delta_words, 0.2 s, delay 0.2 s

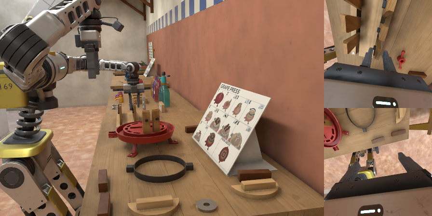R -208 73 845, 0 100 0, 14 0 -99, 110. L -161 318 1505, 1 100 0, 99 -1 15, 29. Base. Camera 445, -1 22 98, 100 3 0

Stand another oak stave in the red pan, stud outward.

R right 0 L down 11 close 29 B500500500
